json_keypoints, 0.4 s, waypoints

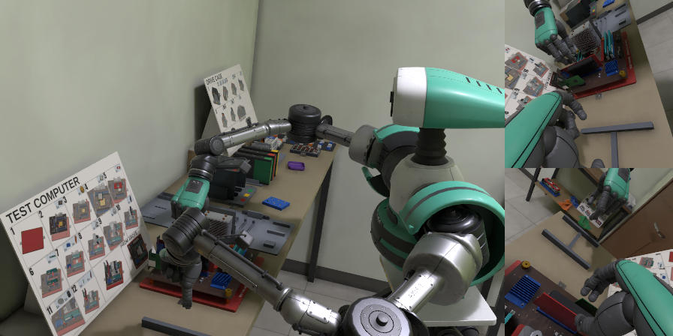R 551 -60 957, 3 6 -100, 22 97 6, 25, tips 15 27 125, 24 67 125, 6 66 126, -10 42 58, -21 38 55. L 527 196 966, -1 0 -100, -18 98 0, 40, tips 14 -9 116, 15 -84 117, 6 -44 74, -10 -40 66, -22 -39 60. Base. Camera 435 1057 1565, -1 -94 -35, -99 -3 10
{"right": {"points": [547.5, -66.5, 1076.8, 546.3, -81.5, 955.6, 556.4, -37.9, 958.4], "thumb": [15.2, 26.7, 124.6], "index": [23.6, 66.8, 125.3], "middle": [6.1, 66.3, 125.8], "ring": [-9.9, 41.8, 57.6], "little": [-20.7, 37.7, 54.5]}, "left": {"points": [527.4, 196.5, 1085.5, 521.5, 225.7, 965.5, 532.1, 166.8, 965.6], "thumb": [14.0, -9.3, 115.7], "index": [14.8, -84.5, 116.5], "middle": [6.3, -43.7, 74.2], "ring": [-9.8, -40.3, 66.0], "little": [-21.7, -38.9, 59.9]}, "base": [0.0, 0.0, 0.000]}

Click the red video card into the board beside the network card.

{"right": {"points": [496.5, -132.0, 1131.7, 487.8, -149.4, 1010.8, 510.6, -107.2, 1012.7], "thumb": [15.3, 24.7, 124.3], "index": [23.6, 68.8, 125.7], "middle": [6.1, 68.8, 125.7], "ring": [-9.9, 40.5, 63.7], "little": [-20.9, 38.6, 59.3]}, "left": {"points": [527.0, 196.3, 1085.5, 521.1, 225.3, 965.4, 531.7, 166.8, 965.5], "thumb": [15.2, -9.4, 115.5], "index": [14.6, -84.4, 116.6], "middle": [6.3, -43.9, 73.7], "ring": [-9.8, -40.5, 65.6], "little": [-21.4, -39.4, 59.5]}, "base": [0.1, 0.1, 0.000]}
